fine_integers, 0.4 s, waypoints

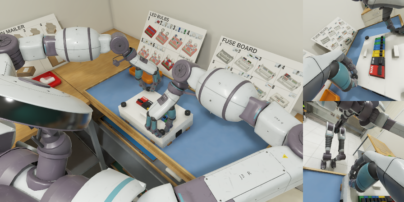R 557 -89 95, 0 -2 -100, -77 64 -1, 15, tips 22 41 153, 34 76 154, 9 76 154. L 780 92 97, 2 2 -100, -38 93 1, 15, tips 21 -40 153, 33 -75 154, 9 -74 154. Camera -44 -398 824, 66 38 -65, 46 -89 -6
55669,-8948,9466,13253,-28429,231,1524,2177,4055,15264,3408,7639,15418,929,7598,15389,78044,9156,9688,-6006,30619,209,1475,2058,-3967,15269,3334,-7529,15450,901,-7435,15424

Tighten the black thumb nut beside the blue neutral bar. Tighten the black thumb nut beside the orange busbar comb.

55531,-8863,9653,2113,-31373,-71,13,2273,5535,14773,3277,6895,15219,831,6969,15084,77964,8919,9778,4641,30979,301,0,2342,-5380,14920,3194,-6805,15247,893,-6745,15119
